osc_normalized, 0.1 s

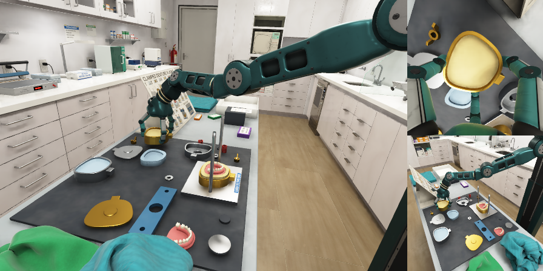R 688 -245 940, 9 -4 -100, -97 -23 -8, 87, tips 0 -63 152, 49 29 153, -31 18 151. Base. Camera 275 485 1287, 28 -88 -38, -95 -32 5

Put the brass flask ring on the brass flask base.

[-0.001, -0.002, 0.055, 0.000, 0.000, 0.000, 0.02, 0.000, 0.000, 0.000, 0.000, 0.000, 0.000, 0.000, 0.000, 0.000, 0.000, 0.000, 0.000]
